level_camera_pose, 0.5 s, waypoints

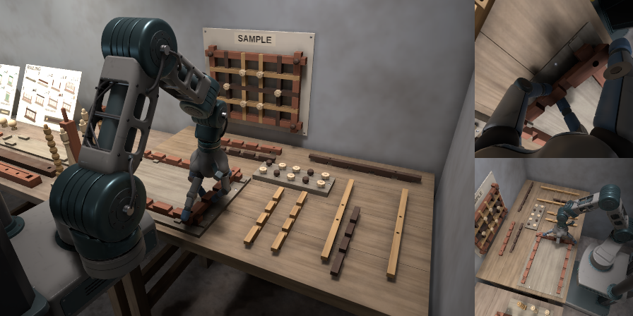R -98 566 806, -8 100 6, -88 -10 46, 17, tips 0 -17 155, 119 0 142, 0 19 157, -115 0 145. Base. Camera 1410, -1 48 87, 100 3 0
R475642452492600506412490546017t500500500i500500500m500500500r500500500 B500500500

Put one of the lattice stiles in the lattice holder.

R475644452497600504412495546002t500525484i493500505m500457464r507500505
